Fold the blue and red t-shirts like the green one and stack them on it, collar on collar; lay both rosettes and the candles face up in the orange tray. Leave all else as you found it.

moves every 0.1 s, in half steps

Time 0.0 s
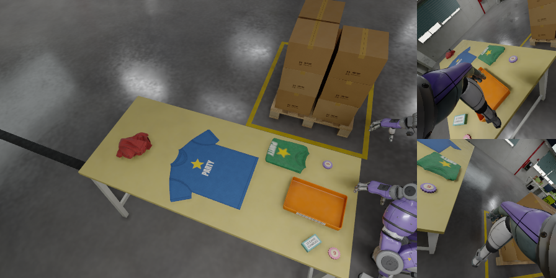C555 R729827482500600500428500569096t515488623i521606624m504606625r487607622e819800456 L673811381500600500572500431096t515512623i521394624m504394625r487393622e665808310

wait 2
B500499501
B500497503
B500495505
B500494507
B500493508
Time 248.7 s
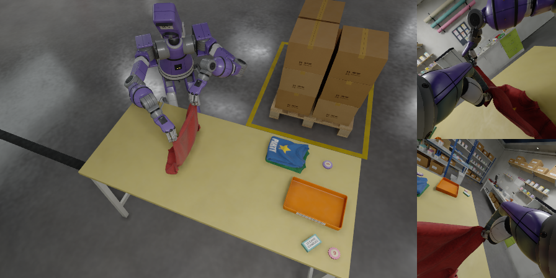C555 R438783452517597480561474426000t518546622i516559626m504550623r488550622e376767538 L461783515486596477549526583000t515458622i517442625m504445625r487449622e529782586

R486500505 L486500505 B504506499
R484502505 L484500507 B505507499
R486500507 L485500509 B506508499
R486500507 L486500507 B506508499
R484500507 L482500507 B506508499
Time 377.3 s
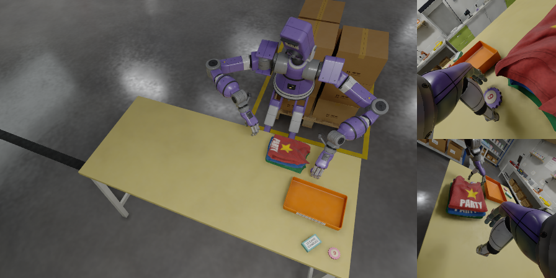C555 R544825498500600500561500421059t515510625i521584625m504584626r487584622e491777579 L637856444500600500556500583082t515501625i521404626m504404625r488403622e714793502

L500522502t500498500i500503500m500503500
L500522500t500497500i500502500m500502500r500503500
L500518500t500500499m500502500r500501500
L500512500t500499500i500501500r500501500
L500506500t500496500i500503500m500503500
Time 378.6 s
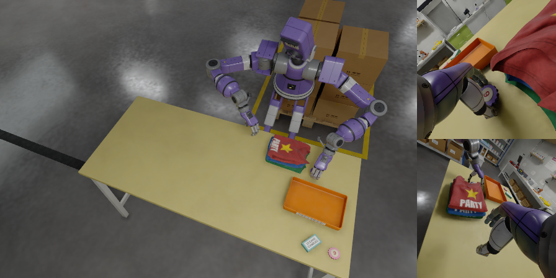C555 R544825498500600500561500421059t515510625i521584625m504584626r487584622e491777579 L637861444500600500556500583066t515492625i521411626m504411625r488411622e714795502

Lt500497500i500502500m500502500
Lt500501500
Lt500498500i500504500m500503500r500502500
Li499500500m500501500
Lt500495500i500502500m500502500
Lt500501500i500500499m500501500
Lt500496500i500503500m500502500
Lt500502500i500501500m500501500
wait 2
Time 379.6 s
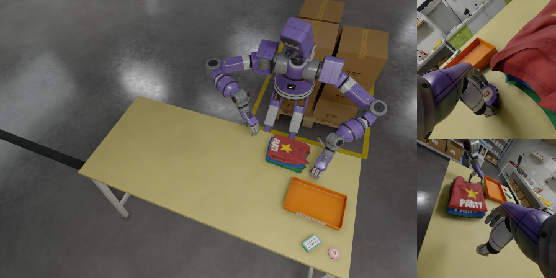C555 R544825498500600500561500421059t515510625i521584625m504584626r487584622e491777579 L637861444500600500556500583061t515491625i521415625m504415625r488414622e714795502

Lt500499500i500501500r500502500
Lt500494500i500503500m500502500
Lt500500499i500501500m500501500
Lt500496500i500503500m500502500
Lt500499500m500502500r500502500
Lt500497500m500501500r500503500
Lt500494500i500503500m500502500
Lt500501500i500501500
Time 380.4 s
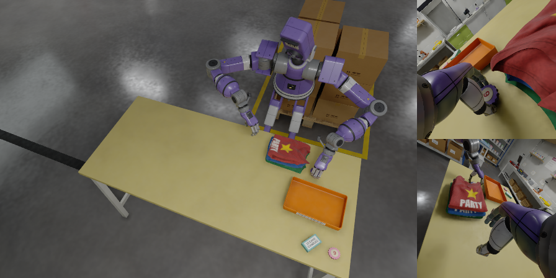C555 R544825498500600500561500421059t515510625i521584625m504584626r487584622e491777579 L637861444500600500556500583053t515486624i521419625m504418625r488418622e714795502

Lm500501500
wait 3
Lt500499500r499502500
Lt500495500i500503500m500501500
Lt500498500i500501500m500502500
Lt500496500i500502500r500505500
hold
Lt500496500i500503500
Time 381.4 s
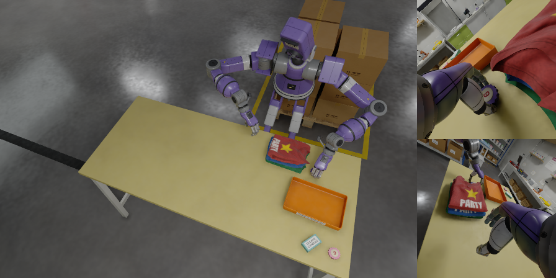C555 R544825498500600500561500421059t515510625i521584625m504584626r487584622e491777579 L637861444500600500556500583051t515486625i521420625m504420625r487424622e714795502

Lr500502500
Lm500502500
L500498500
L500494500m500501500
L500490500t500498500i500502500
L500488500
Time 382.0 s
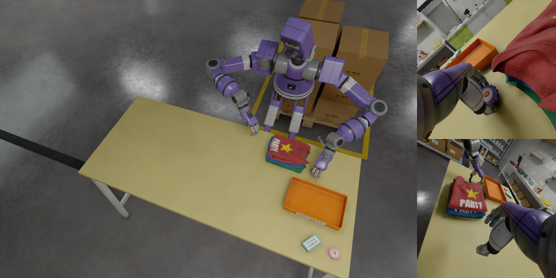C555 R544825498500600500561500421059t515510625i521584625m504584626r487584622e491777579 L637859444500600500556500583051t515486625i521420626m504420626r487425622e714795502

L498488500i500501500
L498488500t500498500
L500490500
L500490500t501499500
L500490500
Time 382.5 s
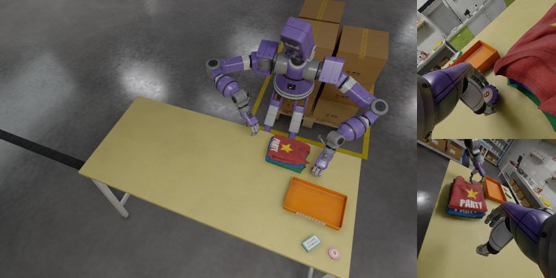C555 R544825498500600500561500421059t515510625i521584625m504584626r487584622e491777579 L637857444500600500556500583052t515487625i521420626m504420626r487425622e714794502

hold
hold
L500498500t500498500
hold
hold
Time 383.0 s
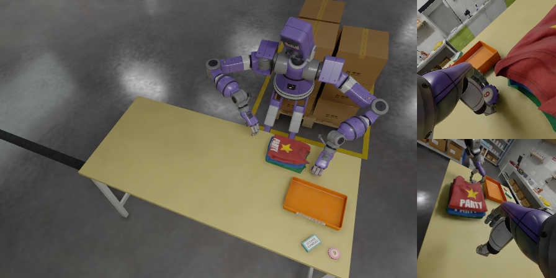C555 R544825498500600500561500421059t515510625i521584625m504584626r487584622e491777579 L637856444500600500556500583052t516487625i521420626m504420626r487425622e714793502

L502492498
L502482498
L500468494t499498500
L499460490
L495462482
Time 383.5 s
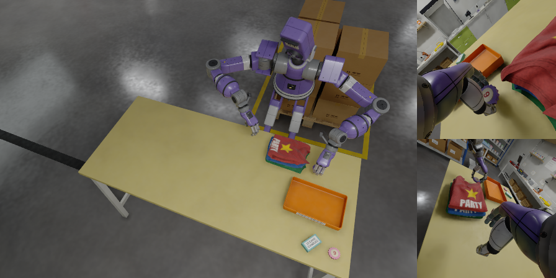C555 R544825498500600500561500421059t515510625i521584625m504584626r487584622e491776579 L637849442500600500556500583052t515487625i521420626m504420626r487425622e715791501

L489466475
L484472469
L482478465
L480484463
L478490463
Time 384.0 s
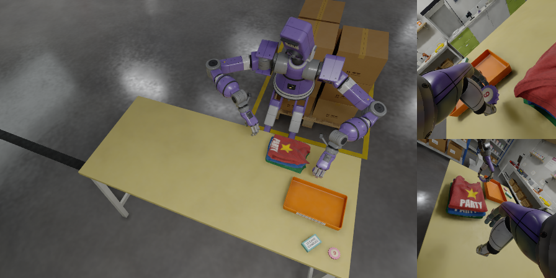C555 R544825498500600500561500421059t515510625i521584625m504584626r487584622e491777579 L633843433500600500556500583052t515487625i521420626m504420626r487425622e709793496

L476494461
L476498461
L476500463e465506474
L474500462
L472500464
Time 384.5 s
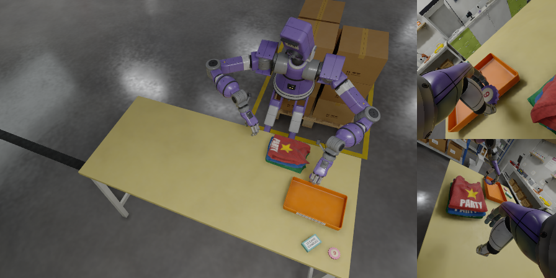C555 R544825498500600500561500421059t515510625i521584625m504584626r487584622e491777579 L626842423500600500556500583052t515487625i521420626m504420626r487425622e700796490

L470500466t501498500
L470502466
L470502464
L470502466
L470500466
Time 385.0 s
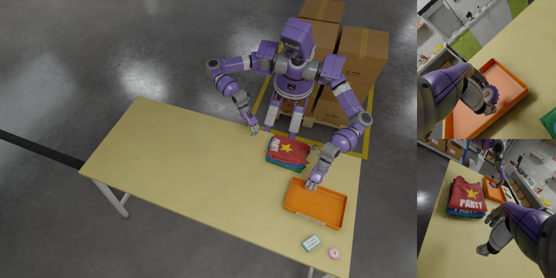C555 R544825498500600500561500421059t515510625i521584625m504584626r487584622e491777579 L618843414500600500556500583052t515487625i521420626m504420626r487425622e689798484

L470502468
L468504466
L470510468
L470516470
L473524476
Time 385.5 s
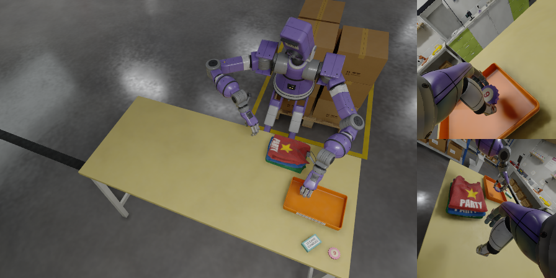C555 R544825498500600500561500421059t515510625i521584625m504584626r487584622e491777579 L610846406500600500556500583052t515487625i521420626m504420626r487425622e677799480

L475530481
L485536487
L494542494
L500538498
L500528500
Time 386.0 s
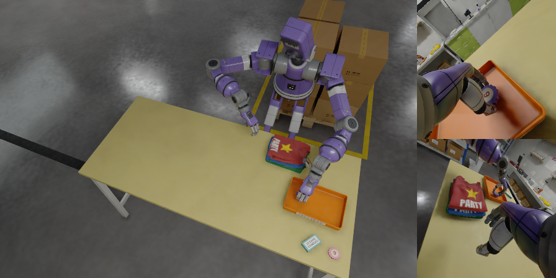C555 R544825498500600500561500421059t515510625i521584625m504584626r487584622e491777579 L607855404500600500556500583052t515487625i521420626m504420626r487425622e670802480

L500514502
hold
hold
hold
L500502500
L500506500
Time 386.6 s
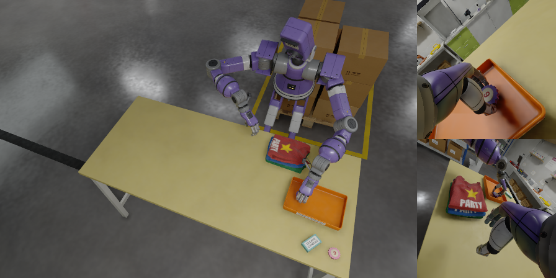C555 R544825498500600500561500421059t515510625i521584625m504584626r487584622e491777579 L607856404500600500556500583052t515487625i521420626m504420626r487425622e670803480

L500510500
L500512500
L500512500
L500512500
L500510500
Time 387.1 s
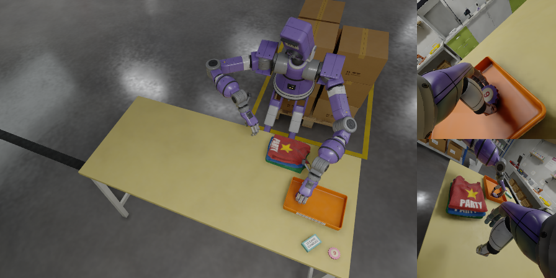C555 R544825498500600500561500421059t515510625i521584625m504584626r487584622e491777579 L607859404500600500556500583052t515487625i521420626m504420626r487425622e669804480

L500508500
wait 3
Lt500499500
Lt500501500i500501500
Li500499500m500499500r500499500
Lt500502500i500498500m500498500r500498500
Lt500501500
Lt500502500i500498500m500498500r500498500
Lt500503500i500497500m500496500r500497500
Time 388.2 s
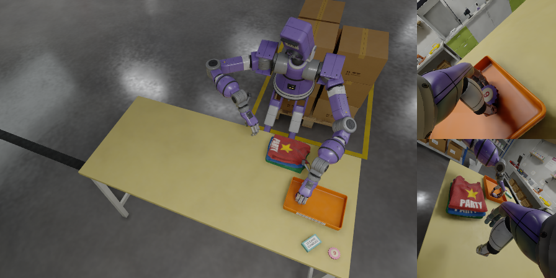C555 R544825498500600500561500421059t515510625i521584625m504584626r487584622e491777579 L607860404500600500556500583056t515489625i521418626m504418626r487423622e669804481

Li500498500
Lt500503500i500497500m500494500r500494500
Lr500491500
Lt500504500i500496500m500494500r500491500
hold
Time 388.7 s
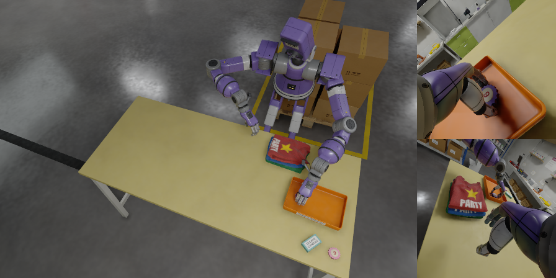C555 R544825498500600500561500421059t515510625i521584625m504584626r487584622e491777579 L607860404500600500556500583065t515493625i521414626m504411625r487413622e669804481

hold
Lm500500499
L500498500m500502500
Lt500500499
hold
Lm500501500
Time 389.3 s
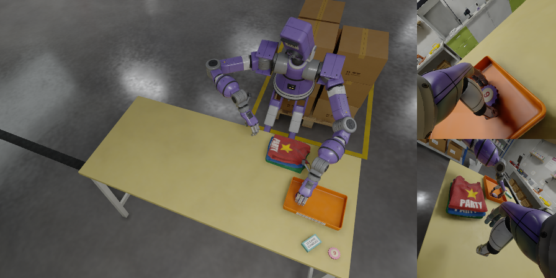C555 R544825498500600500561500421059t515510625i521584625m504584626r487584622e491777579 L607860404500600500556500583069t515495624i521412626m504411625r487411622e669804481

R498500500 L500498500i500499500
R492498504500504500500 L500484500
R484496507500508500500 L500466500t500502500i500498500m500498500r500498500e510482493
R471494514500514500500 L500442500
R461494520500520500500 L502426502t500502500i500498500m500498500r500497500
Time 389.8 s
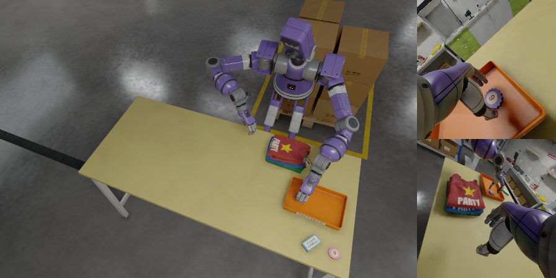C555 R540824500500600500555500417059t515510625i521584625m504584626r487584622e490776583 L607851404500600500556500583072t515497624i521410626m504410625r487410622e671801479

R453494523500526500500 L503420510500504500500t500502500
R451494523500530500500 L509422521500506500500t500502500i500498500m500498500r500498500
R451494523500530500500 L514432537502510500500
R449496523500530500500 L519438547502512500500t500502500i500498500m500498500r500498500
R448496525500530500500 L525452558500514500500m500498500
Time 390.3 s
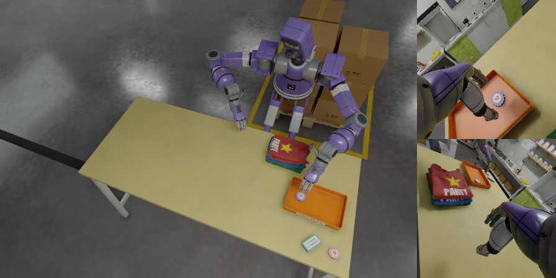C555 R527823506500600500531500405059t515510625i521584625m504584626r487584622e491773597 L611833412500600500562500578077t515499624i521407626m504407625r487407622e681795479

R448496525500530500500 L528462566500516500500t500502500i500498500m500498500r500498499e563484520
R450496525500528500500 L530472572502516500500t500502500m500498500e565484524
R453496523500526500500 L530480576502516500500t500502500i500498499m500498500r500498500e564484528
R457496520502524502500 L530488576502516500500
R461496518502522502500 L530488576502514500500t500501500i500498500m500499500
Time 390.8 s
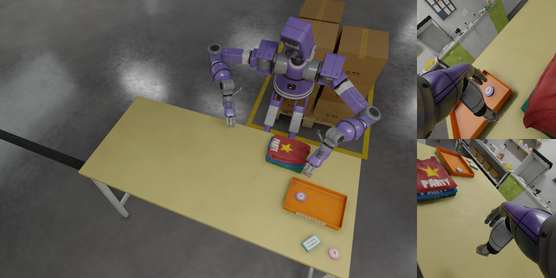C555 R514822512500600500507500400059t515510625i521584625m504584626r487584622e493770608 L619826431500600499573501569082t515502624i521405625m504405625r487404622e697791486

R467498516500518500500 L532492576502514500500
R469498516500516500500 L530496576502514500500
R477498513500512500500 L524498562502512500500
R486498507500508500500 L518500543502508500500
R492500502 L509500523
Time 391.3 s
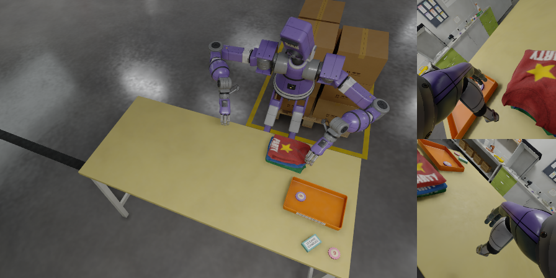C555 R508821515500600500496500400059t515510625i521584625m504584626r487584622e494768613 L625825447500600499579501562083t515502624i521403626m504404625r487404622e710787495

L504500508502502500500
hold
hold
hold
hold
B499502498
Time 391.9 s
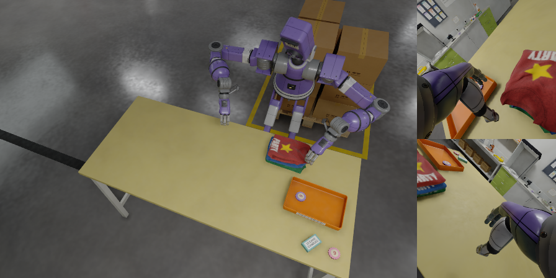C555 R508821515500600500496500400059t515510625i521584625m504584626r487584622e495768613 L625825447500600500579500561083t515502624i521403626m504404625r487404622e711787495

B498505497
B497507496
B497509496
B496510494
B496512493
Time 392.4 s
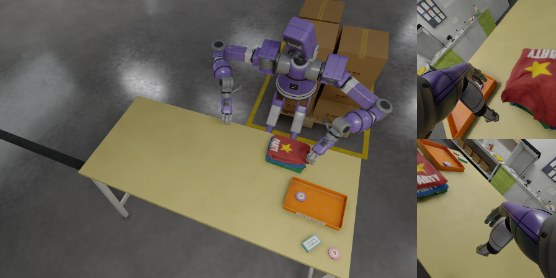C555 R512821517500600500494500400059t515510625i521584625m504584626r487584622e499768614 L627825447500600500580500560083t515502624i521403626m504404625r487404622e713787494

B495514492
B494516491
B493518489
L500500500 B493520488
B493521488
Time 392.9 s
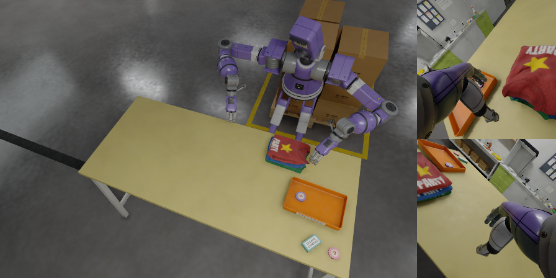C555 R519821520500600500491500400059t515510625i521584625m504584626r487584622e509768618 L632825446500600500582500557083t515502624i521403626m504404625r487404622e719787490

R500500500 B492523487
B491525486
B490527485
B490528484
B490529484
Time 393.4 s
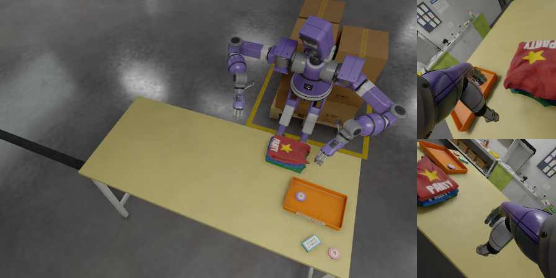C555 R530821525500600500485500401059t515510625i521584625m504584626r487584622e525768623 L639825445500600500585500552083t515502624i521403626m504404625r487404622e728787484

B489531483
B488532482
B488533481
B488534480
B488536480
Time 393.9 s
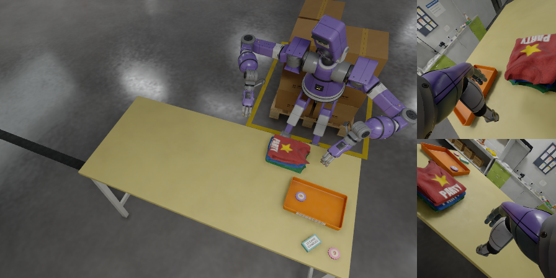C555 R545821530500600500478500402059t515510625i521584625m504584626r487584622e546768628 L648825443500600500589500546083t515502624i521403626m504404625r487404622e739787476

B487537479
B487538478
B487538478
B486539478
B486540477
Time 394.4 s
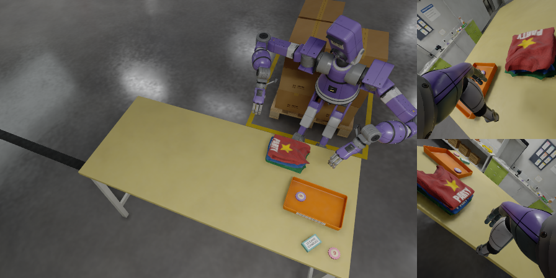C555 R562821535500600500471500404059t515510625i521584625m504584626r487584622e571768632 L658825439500600500592500539083t515502624i521403626m504404625r487404622e751787465

B486541477
B485541477
B485541477
B485542476
B486543476
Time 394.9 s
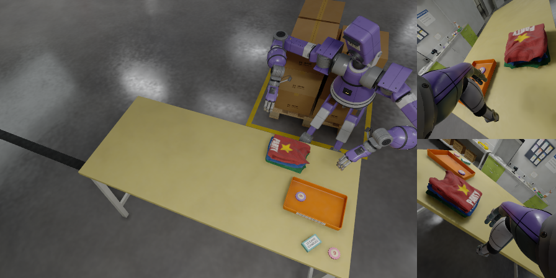C555 R581821538500600500462500407059t515510625i521584625m504584626r487584622e598768634 L668825435500600500595500531083t515502624i521403626m504404625r487404622e764787452

B485543475
B485542476
B485542476
B486542476
B485543475
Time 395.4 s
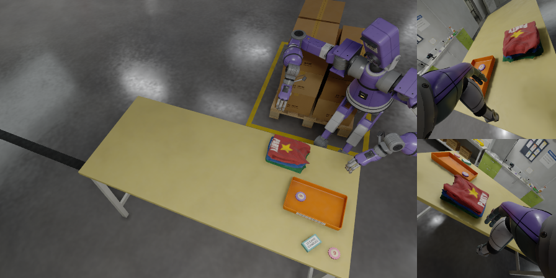C555 R601821540500600500454500411059t515510625i521584625m504584626r487584622e627768634 L678825429500600500597500522083t515502624i521403626m504404625r487404622e775787438

B485542476
B485541477
B486541477
B486542476
B486541477
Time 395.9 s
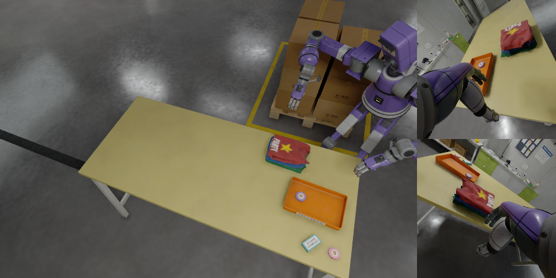C555 R621821540500600500447500415059t515510625i521584625m504584626r487584622e654768632 L688825423500600500599500514083t515502624i521403626m504404625r487404622e785787423

B486540477
B486538478
B486538478
B487537479
B487537479
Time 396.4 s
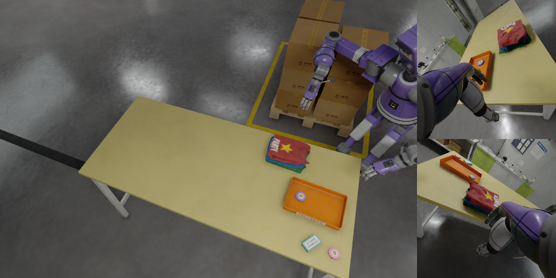C555 R639821538500600500440500420059t515510625i521584625m504584626r487584622e680768627 L696825416500600500600500506083t515502624i521403626m504404625r487404622e793787409

B488535481
B488533481
B489532482
B489530483
B490529483
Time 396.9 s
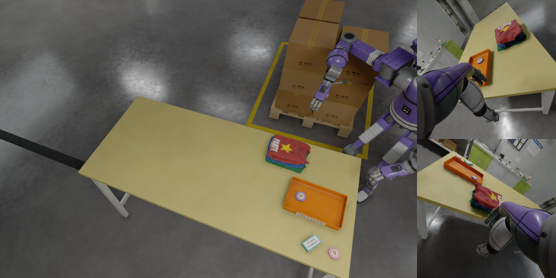C555 R653821536500600500435500424059t515510625i521584625m504584626r487584622e701768621 L703825410500600500600500499083t515502624i521403626m504404625r487404622e799787396

B490528484
B490527485
B491525486
B492523486
B492522487
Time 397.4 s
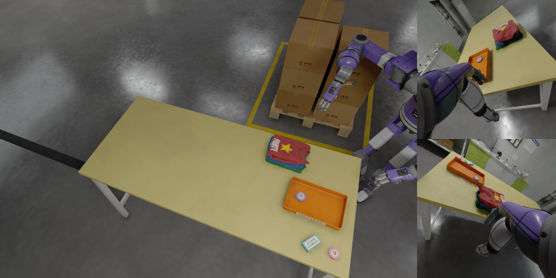C555 R665821533500600500431500428059t515510625i521584625m504584626r487584622e718768616 L708825405500600500600500494083t515502624i521403626m504404625r487404622e803787385

B492520489
B493518490
B494517491
B495515491
B496513492
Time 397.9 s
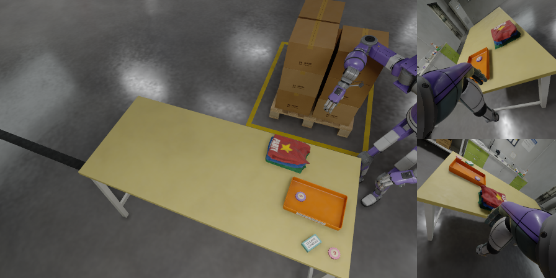C555 R673821531500600500428500430059t515510625i521584625m504584626r487584622e729768612 L711825402500600500600500490083t515502624i521403626m504404625r487404622e806787378

B496511493
B496509495
B497507496
B498506497
hold
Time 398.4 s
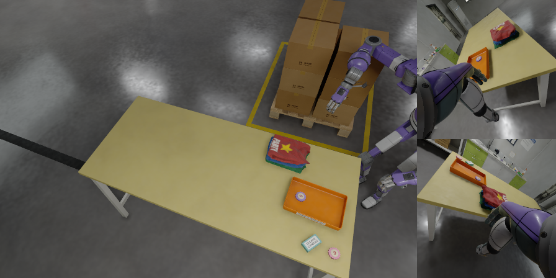C555 R676821530500600500427500431059t515510625i521584625m504584626r487584622e734768610 L712825400500600500599500489083t515502624i521403626m504404625r487404622e807787375

hold
B500501499
B501503498
B501506496
B502508495
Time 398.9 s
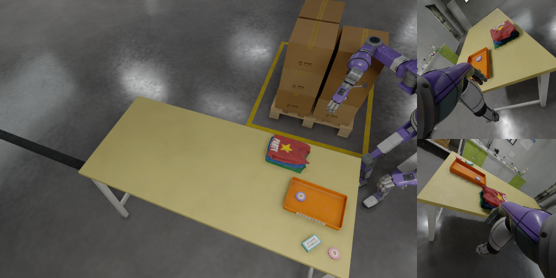C555 R677821530500600500427500432059t515510625i521584625m504584626r487584622e735768609 L712825399500600500599500488083t515502624i521403626m504404625r487404622e806787373

B502510493
B503512492
B503514490
B504516489
B505518487
